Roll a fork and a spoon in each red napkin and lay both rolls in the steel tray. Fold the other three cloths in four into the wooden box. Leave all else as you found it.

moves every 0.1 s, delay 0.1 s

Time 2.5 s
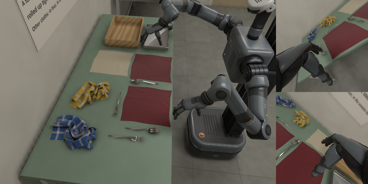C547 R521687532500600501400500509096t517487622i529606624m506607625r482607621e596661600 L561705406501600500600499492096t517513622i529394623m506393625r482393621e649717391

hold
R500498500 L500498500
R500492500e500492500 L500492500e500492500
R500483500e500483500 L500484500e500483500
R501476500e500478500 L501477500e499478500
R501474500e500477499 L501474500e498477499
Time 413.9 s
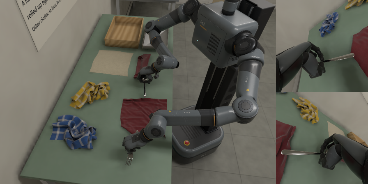C547 R510729483500600500412499547000t517538607i524552608m506544567r487542559e523680560 L494731372500600500599500512000t517464607i524448609m506456566r487458559e606663379

R493498475500502500500e491495474
R493498475e493496475
R493498475499502500500e496498475
R494498476e498499476
R494498476500502500500
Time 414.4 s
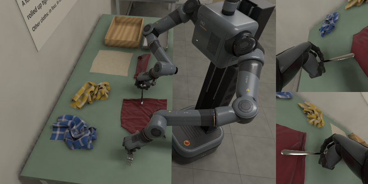C547 R506728469500600500414500550000t517538607i524552608m506544567r487542559e520678546 L494731372500600500599500512000t517464607i524448609m506456566r487458559e606663379

R494499477 L500499501
R494501477500501500500 L500499501500499500500
R494502479499501500500 L499498501500498500500
R494502480499502500500 L499498502500497500500
R495502480 L499498502500497500500
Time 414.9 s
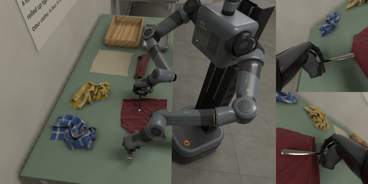C547 R503729457500600500415500553000t517538607i524552608m506544567r487542559e521678534 L493730373500600500599500515000t517464607i524448609m506456566r487458559e606663379

R495503480500501500500 L500499501500498500500
R495503480500502501500 L500498501500498500500
R495503480 L500498501500498500500
R494502480499501500500e503493479 L499498502500498500500
R494502480499501500500e503492479 L499498502500497500500
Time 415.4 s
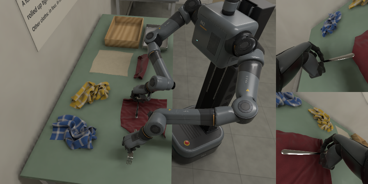C547 R500731447500600501417499555000t517538607i524552608m506544567r487542559e523677524 L493730373500600500598500519000t517464607i524448609m506456566r487458559e606664379

R495503481499502500500e503490479 L499498501500497500500
R496504482e502488480 L500499501500498500500
R497504487e501491485 L500498501500497500500
R498505493 L500498502500497500500
R499507497500500500500 L500498502500497500500
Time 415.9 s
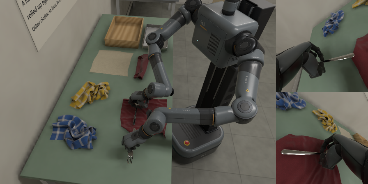C547 R498733438500600500418500557000t517538607i524552608m506544567r487542559e525672513 L493729374500600500597500525000t517464607i524448609m506456566r487458559e605664379

R500508500 L500498502500497500500
R501508500 L500498502500497500500
R500508500 L501498502500496500500
R500507500 L501498502
R500505501 L500499502500498500500
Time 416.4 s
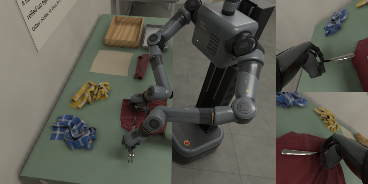C547 R498738437500600500418500557000t517538607i524552608m506544567r487542559e527673512 L493728375500600500595500530000t517464607i524448609m506456566r487458559e606665380

hold
hold
hold
Rt500501500i500498499
Rt499500500i500499500
Rt500499500i500501500
